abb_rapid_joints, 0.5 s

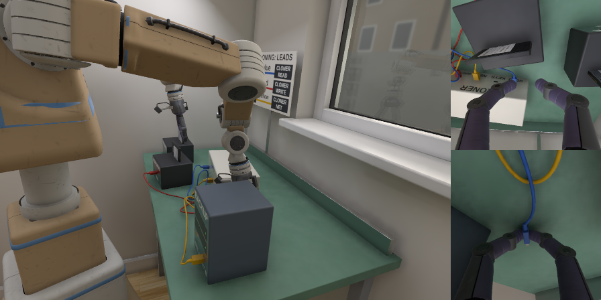R joints 84 18 -122 75 -65 -11 128, 436 -297 17, 10 -25 -96, 93 38 0, 4, tips 0 -10 145, 0 10 146. L joints 99 13 -109 80 -63 6 46, 473 117 160, 13 -15 -98, 39 92 -9, 27, tips 0 22 146, 0 -22 146. Torso joints 508. Base. Camera -45 -713 446, 63 71 -33, 75 -65 4
T_ROB_R: MoveAbsJ [83.5,18.4,-122.2,75.3,-64.5,-11.4,128.3], vmax, fine, tool0;
T_ROB_R: g_MoveTo 3.6;
T_ROB_R: Set_thumb [0.0,-10.0,145.0];
T_ROB_R: Set_index [0.0,10.1,145.8];
T_ROB_L: MoveAbsJ [98.5,13.0,-109.1,79.7,-63.3,6.3,46.2], vmax, fine, tool0;
T_ROB_L: g_MoveTo 27.3;
T_ROB_L: Set_thumb [0.0,22.0,145.7];
T_ROB_L: Set_index [0.0,-21.9,146.4];
Set_torso [507.8];
Set_base [0.0,0.0,0.0];

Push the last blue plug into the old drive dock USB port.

T_ROB_R: MoveAbsJ [83.8,18.4,-122.8,75.4,-63.4,-11.5,125.0], vmax, fine, tool0;
T_ROB_R: g_MoveTo 0.0;
T_ROB_R: Set_thumb [0.0,-2.0,142.0];
T_ROB_R: Set_index [0.0,-2.9,139.8];
T_ROB_L: g_MoveTo 27.4;
T_ROB_L: Set_thumb [0.0,21.9,145.7];
T_ROB_L: Set_index [0.0,-22.0,146.3];
